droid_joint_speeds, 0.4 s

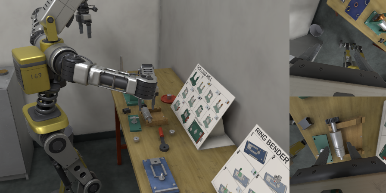R joints 76 48 -91 106 -102 82 -11, 422 -199 69, 0 0 -100, 94 -34 0, 57. L joints 126 74 -95 112 -69 113 -138, 339 342 342, 0 0 -100, 0 -100 0, 110. Torso joints 440. Base. Camera -307 -1277 815, 49 74 -46, 83 -55 1

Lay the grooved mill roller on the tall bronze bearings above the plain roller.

[-0.11, -0.06, -0.13, -0.12, -0.12, -0.20, -0.01, 0.48, 0.00, 0.00, 0.00, 0.01, 0.00, 0.00, 0.00, 0.00, 0.002, 0.000, 0.000, 0.000]
